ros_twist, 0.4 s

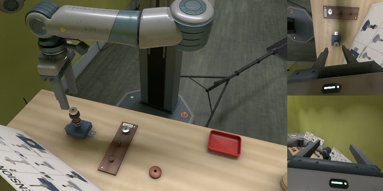R 520 -172 1388, 69 72 -7, 72 -69 0, 128. L 622 8 954, 1 -2 -100, 94 33 0, 60. Camera 989 467 1463, -64 -34 -69, -45 89 -2

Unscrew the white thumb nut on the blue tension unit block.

right_twist: {linear: {x: 0.000, y: 0.000, z: 0.000}, angular: {x: 0.00, y: 0.00, z: 0.00}}
right_gripper: {position: 0.128}
left_twist: {linear: {x: 0.009, y: 0.014, z: -0.008}, angular: {x: 0.05, y: 0.01, z: -0.18}}
left_gripper: {position: 0.060}
